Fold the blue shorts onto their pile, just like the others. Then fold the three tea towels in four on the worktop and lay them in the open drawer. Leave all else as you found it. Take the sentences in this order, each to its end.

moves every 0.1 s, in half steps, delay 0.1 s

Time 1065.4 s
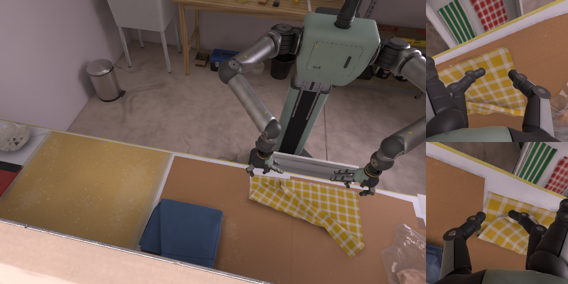C553 R556767407500600500598500521042t500470645i523603629m500529646r477602630e520667465 L660766386500600500579500439042t500531645i523398629m500471647r477398629e721664417

L501498502
hold
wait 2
R502498501
R502496501
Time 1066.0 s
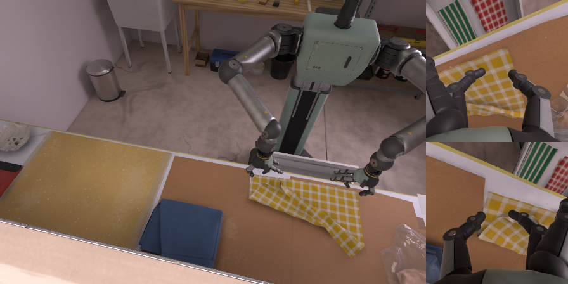C553 R556767407500600500598500521042t500470645i523603629m500529646r477602630e520667465 L661766386500600500579500439042t500531645i523398629m500471647r477398629e721664417

hold
hold
hold
R503502503 L501502502
R505508503 L499506502
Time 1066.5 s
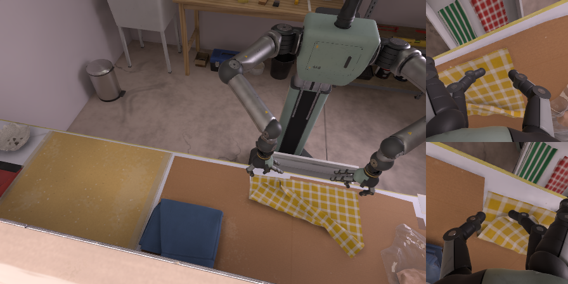C553 R556766407500600500598500521042t500470645i523603629m500529646r477602630e520667465 L661766386500600500579500439042t500531645i523398629m500471647r477398629e721664417

R507512502 L497512503
R508514500 L497516505
R508516500 L499516504
R507518502 L499516504
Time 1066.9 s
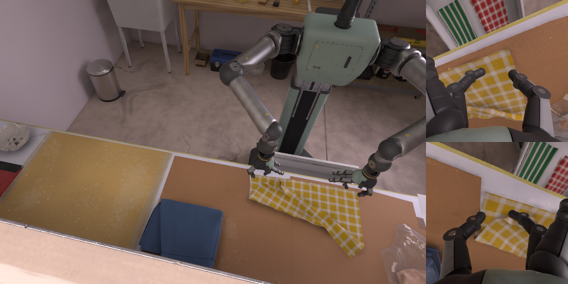C553 R558770406500600500598500521042t500470645i523603629m500529646r477602630e521669463 L660770386500600500579500439042t500531645i523398629m500471647r477398629e720666416

R505516503 L499516504
R505516503 L499516504
R504516501 L499514504
R502516501 L501514504
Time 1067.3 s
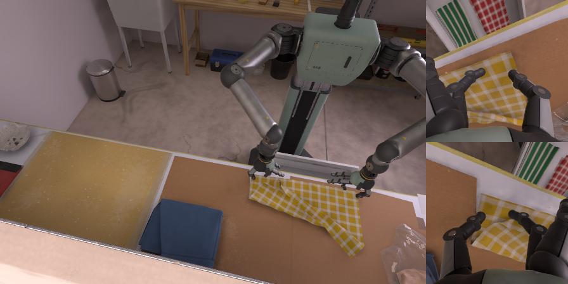C553 R559774406500600500598500521042t500470645i523603629m500529646r477602630e522671463 L660773387500600501579500439042t500531645i523398629m500471647r477398629e719668416

R501512504 L501512502
R501508504 L501508502
hold
R501500502
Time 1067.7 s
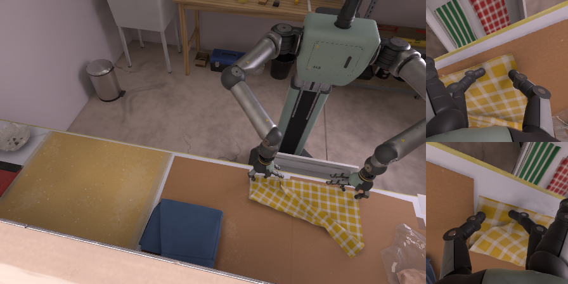C553 R559777406500600500598500521042t500470645i523603629m500529646r477602630e522673462 L660775387500600500579500439042t500531645i523398629m500471647r477398629e719670416

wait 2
Rt500502500m500499500 Lt500498500m500502500
Rt500505500m500495500 Lt500495500m500505500
Lt500495500
Rt500505500m500495500 Lt500495500m500505500
Rt500505500m500495500 Lt500495500m500505500
